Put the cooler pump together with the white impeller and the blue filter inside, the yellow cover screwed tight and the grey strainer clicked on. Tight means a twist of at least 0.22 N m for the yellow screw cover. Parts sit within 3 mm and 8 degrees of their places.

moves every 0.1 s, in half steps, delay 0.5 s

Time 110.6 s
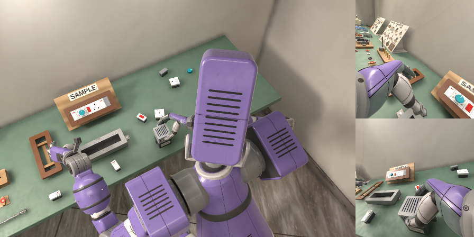C558 R482781406431563465454500589056t516512625i521582625m504583625r488583622e601754394 L383769387495567574600500508087t515505625i521402626m504402626r487401622e445768293

R504506501500500500500
R504508501500496500500
R504508499
R502506499499496498500
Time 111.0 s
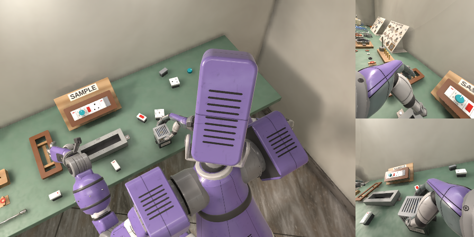C558 R482781406431563466456501590056t515511624i521582625m504583625r489583622e601755393 L383769386495567574600500508087t515505625i521402626m504402626r487401622e445768293

hold
R500508498498502500500t499537491
R500508498498506500500
hold
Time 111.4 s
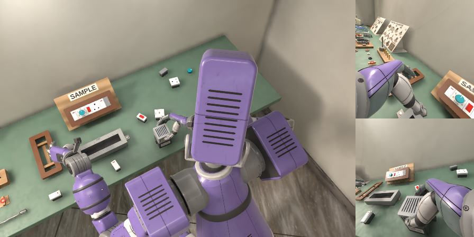C558 R482781406431563465454500589056t517511624i521582625m504583625r489582622e601755393 L383769386495567574600499508087t515505625i521402626m504402626r487401622e445768293

hold
hold
R500500500
hold
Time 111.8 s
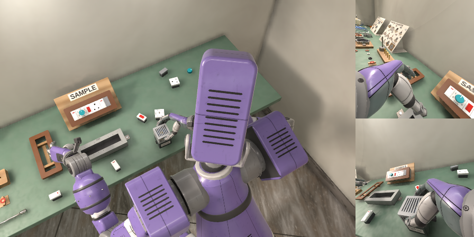C558 R482781406431563465455499589056t516512624i521582625m504583625r489582622e601754393 L383769387495567574600500508087t515505625i521402626m504402626r487401622e445768293

R500498500
R502494500
hold
hold
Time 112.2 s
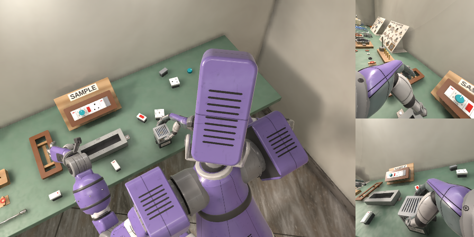C558 R482781406431563465455500589056t516512624i521582625m504583625r489583622e601755393 L383769386495567574600500508087t515505625i521402626m504402626r487401622e445768293

hold
hold
hold
hold
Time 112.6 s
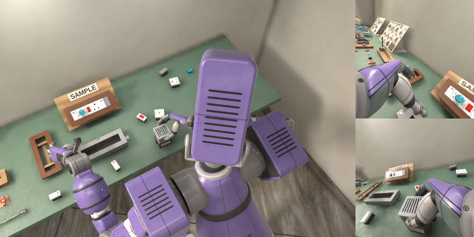C558 R482780406431564465456501590056t514512624i520582625m504583625r488583622e601755393 L383769387495567574600499508087t515505625i521402626m504402626r487401622e445768293

Rt502535492i500480497m501490499r500495500
R500500500t501517498i500490499m501495499r500497500
R500502500t500499500i499500500m500499500r501500500
Ri500501500m500501500r500501500
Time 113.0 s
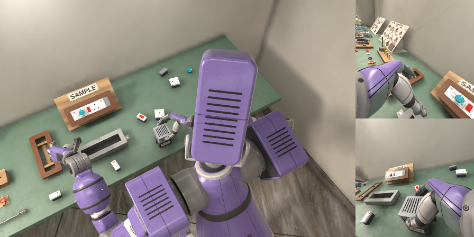C558 R482780406431564465456501590056t514512624i520582625m504583625r488583622e601755393 L383769387495567574600500508087t515505625i521402626m504402626r487401622e445768293

Rt500499500i500502500m500502500r500502500
R506494501t500499500i500502500m500502500r500502500
R511486505t500497500i500503500m500503500r500503500
R520476509t501492500i500508500m500508500r500508500
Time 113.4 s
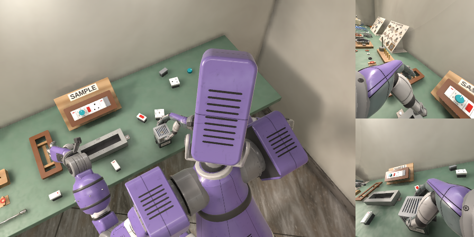C558 R482780406431563465456501590057t514511624i520582625m504583625r488583622e601755393 L383769387495567574600500508087t515505625i521402626m504402626r487401622e445768293

R531468516t501488500i501513500m500513500r500513500
R548460524t501486500i501515500m500516500r500515499
R562456532t500488499i501512499m500513500r500513499
R577456538i500505499m500506499r500507499
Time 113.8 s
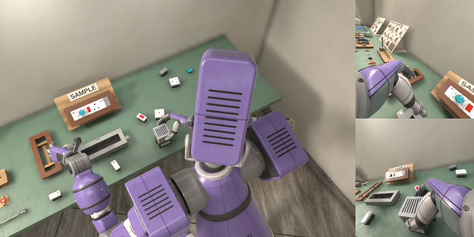C558 R482779406431563465456501590062t514508624i520586625m504586626r488586622e601755393 L383769387495567574600500508087t515505625i521402626m504402626r487401622e445768293

R584458542t500498499m500501499r500501500
R579464540i500499500m500499500
R567472535
R549478527
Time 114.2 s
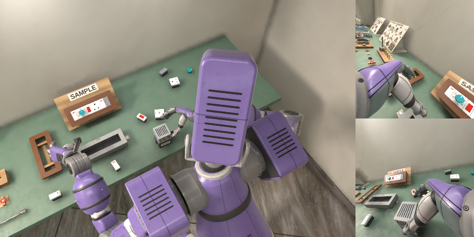C558 R491772410431563466456501590094t515493625i521602625m504602626r488601622e608748395 L383769387495567574600499508087t515505625i521402626m504402626r487401622e445768293

R533486518
R517494508
hold
hold
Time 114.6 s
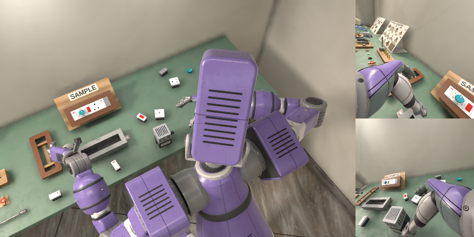C558 R507764419431563466456501590096t515490623i521601626m504605625r488605622e623728396 L383769387495567574600500507087t515505625i521402626m504402626r487401622e445768293

hold
hold
hold
hold
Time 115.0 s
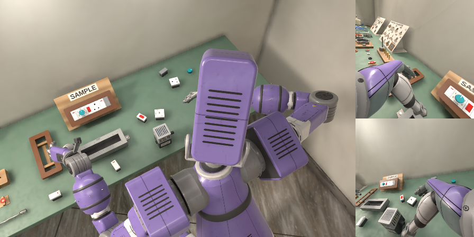C558 R513761422431563466456501590096t515490623i521599626m504605625r488605622e628718395 L383769387495567574600500508087t515505625i521402626m504402626r487401622e445768293

hold
hold
hold
hold
